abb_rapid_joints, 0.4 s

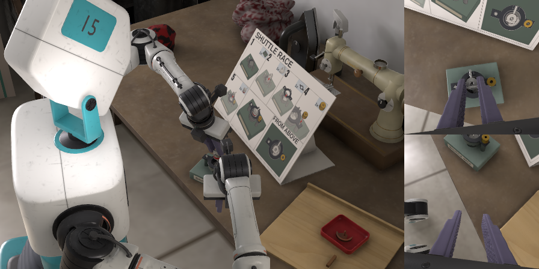R joints 73 30 -69 116 -101 82 7, 405 10 111, 11 42 -90, 97 -26 0, 37. L joints 92 45 -89 125 71 -104 -62, 436 228 113, 32 28 -91, 66 -76 -1, 20. Torso joints 267. Camera 71 -966 1189, 20 75 -63, 97 -26 0
T_ROB_R: MoveAbsJ [73.0,29.9,-68.8,116.2,-101.2,81.9,6.9], vmax, fine, tool0;
T_ROB_R: g_MoveTo 37.3;
T_ROB_L: MoveAbsJ [92.4,45.4,-89.3,125.2,71.0,-103.7,-62.1], vmax, fine, tool0;
T_ROB_L: g_MoveTo 19.9;
Set_torso [266.9];

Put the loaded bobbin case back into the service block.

T_ROB_L: MoveAbsJ [91.9,45.5,-89.6,125.3,70.3,-103.3,-62.1], vmax, fine, tool0;
T_ROB_L: g_MoveTo 0.3;
